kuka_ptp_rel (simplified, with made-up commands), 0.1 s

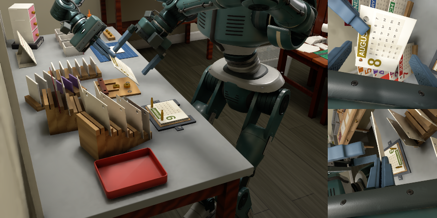R joints 109 55 -114 91 -24 71 -26, 450 -168 1026, -21 78 -58, 61 -36 -71, 1. L joints 118 6 -105 115 -118 62 3, 417 -110 1018, 60 -36 -71, -62 36 -70, 110. Torso joints 355. Base. Camera 1125 682 1464, -63 -59 -51, -68 73 0

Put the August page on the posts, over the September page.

R: PTP_REL {A1 0.03, A2 0.03, A3 0.00, A4 0.06, A5 -0.02, A6 -0.02, A7 0.03}
R: GRIP(0.4)
L: PTP_REL {A1 -0.94, A2 -0.73, A3 -0.75, A4 -1.31, A5 -1.21, A6 -0.59, A7 -0.27}
